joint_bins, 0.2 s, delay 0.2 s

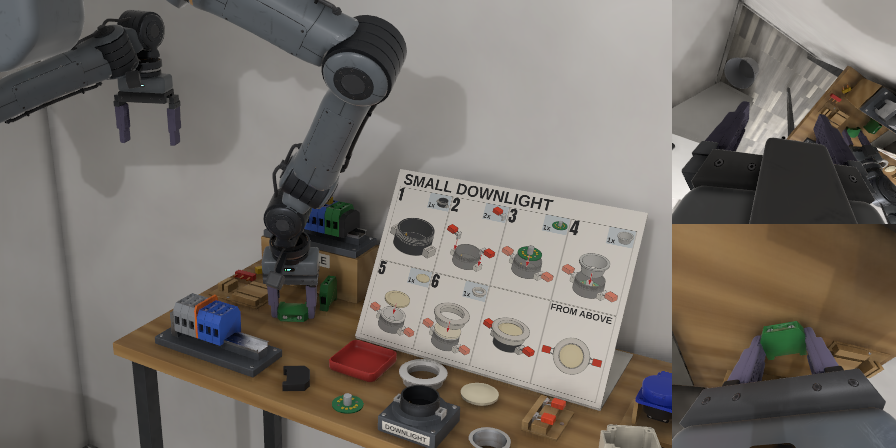R joints 6 68 -65 100 -18 -29 82, 275 -389 17, 24 3 -97, -15 99 0, 55. L joints 24 -11 -40 88 19 -114 24, 460 -54 268, 0 0 -100, 0 -100 0, 94. Torso joints 612. Base. Camera -1054 -744 707, 91 19 -36, 20 -98 0

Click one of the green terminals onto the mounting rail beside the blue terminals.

121 141 136 131 113 169 173 122 128 128 128 128 128 128 128 255 128 128 128 128
